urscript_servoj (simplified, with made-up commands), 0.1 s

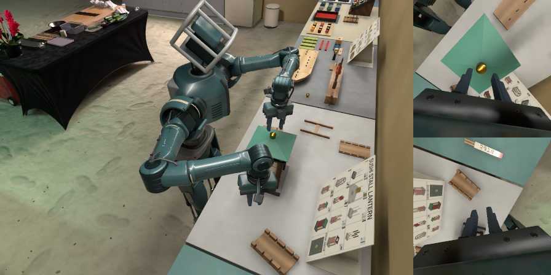R joints 123 75 -111 107 -79 98 -90, 399 -388 320, -1 1 -100, -86 -51 0, 21. L joints 104 16 -85 103 105 -96 -148, 371 -1 335, -1 1 -100, 83 56 0, 43. Torso joints 481. Base. Camera 502 -935 1086, -33 67 -66, 91 41 -4
right: servoj([2.1475, 1.3136, -1.9425, 1.8634, -1.3706, 1.7105, -1.5658])
right: rq_move(207)
left: servoj([1.8162, 0.2764, -1.4904, 1.7953, 1.8408, -1.6699, -2.5749])
left: rq_move(155)
set_torso([0.481])
set_base([0.000, 0.000, 0.0000])

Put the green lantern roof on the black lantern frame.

left: servoj([1.8466, 0.2823, -1.4865, 1.7627, 1.8714, -1.6839, -2.3461])
set_base([0.000, 0.000, -0.0003])
